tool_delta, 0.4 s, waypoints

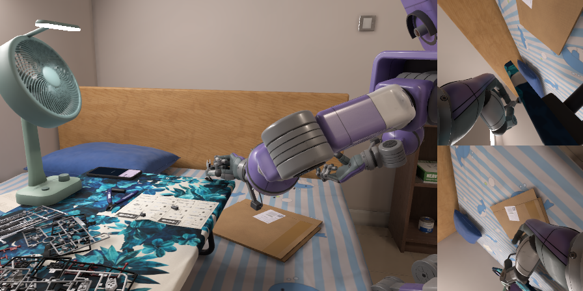R 327 317 1086, -96 -25 15, -22 95 21, 23, tips 17 21 107, 17 73 108, 6 43 74, -10 40 66. L -37 304 957, -97 8 23, -23 -2 -97, 1, tips 18 -35 106, 19 -56 107, 7 -45 63, -11 -43 55. Camera 563, 0 24 97, 100 -1 0

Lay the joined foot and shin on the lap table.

R500500500t500500500i500500500m500500500r500500500 L504500500500498495499t501495498i501504498m500500500r500500500
